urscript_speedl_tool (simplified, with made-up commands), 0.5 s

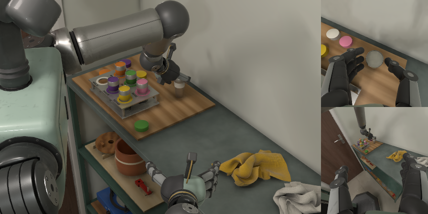R 32 804 882, 3 30 95, 99 13 -7, 126, tips 0 -75 145, 23 74 147, 0 74 147, -23 74 147. L 42 1029 1625, 39 70 60, 84 0 -55, 49, tips 0 34 145, 23 -33 147, 0 -33 147, -23 -33 147. Base. Camera 1122, -1 58 81, 100 2 0

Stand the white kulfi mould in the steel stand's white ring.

right: speedl(in_tool([0.000, 0.000, 0.000, 0.00, 0.00, 0.00]), a=5)
right: rq_move(0)
right: set_thumb([0.000, 0.000, 0.000])
right: set_index([0.000, 0.000, 0.000])
right: set_middle([0.000, 0.000, 0.000])
right: set_ring([0.000, 0.000, 0.000])
left: speedl(in_tool([0.000, 0.001, 0.000, 0.00, 0.00, 0.00]), a=5)
left: rq_move(206)
left: set_thumb([0.000, -0.011, -0.004])
left: set_index([0.000, 0.009, -0.002])
left: set_middle([0.000, 0.009, -0.002])
left: set_ring([0.000, 0.008, -0.002])
set_base([0.000, 0.000, 0.000])
